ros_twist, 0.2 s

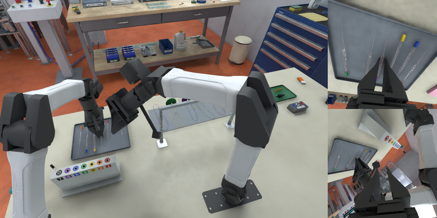R 299 49 182, 1 80 -60, -77 39 51, 22. L 423 143 16, 0 0 -100, -9 100 0, 14. Camera -82 -20 647, 68 -17 -72, -24 -97 0

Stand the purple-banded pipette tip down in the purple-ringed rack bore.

right_twist: {linear: {x: 0.000, y: 0.000, z: 0.000}, angular: {x: 0.00, y: 0.00, z: 0.00}}
right_gripper: {position: 0.022}
left_twist: {linear: {x: -0.001, y: 0.002, z: 0.000}, angular: {x: 0.00, y: 0.00, z: 0.00}}
left_gripper: {position: 0.005}
